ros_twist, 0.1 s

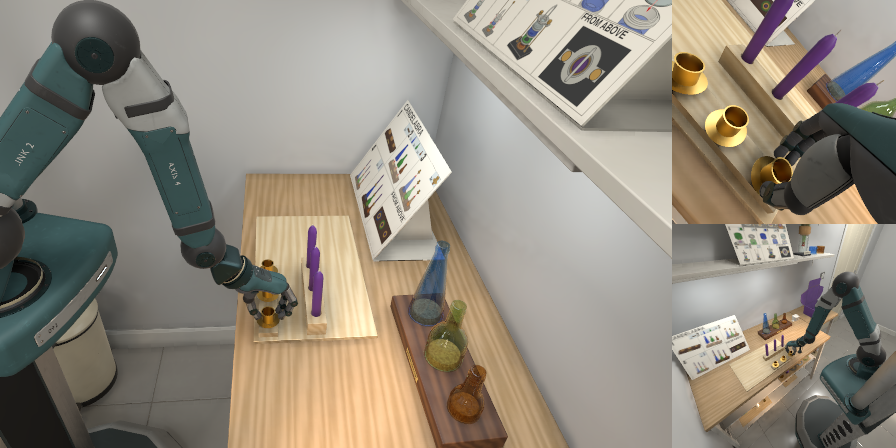R 430 209 50, 0 0 -100, 89 46 0, 31, tips 16 26 124, 21 70 125, 4 73 125. Base. Camera 634 -458 793, -10 80 -59, 98 17 7

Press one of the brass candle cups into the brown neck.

twist: {linear: {x: 0.000, y: 0.000, z: 0.000}, angular: {x: 0.00, y: 0.00, z: 0.00}}
gripper: {position: 0.026}
thumb: {thumb_x: 0.001, thumb_y: -0.013, thumb_z: 0.004}
index: {index_x: 0.000, index_y: 0.000, index_z: 0.000}
middle: {middle_x: 0.000, middle_y: 0.000, middle_z: 0.000}
cmd_vel: {linear: {x: 0.000, y: 0.000}, angular: {z: 0.00}}
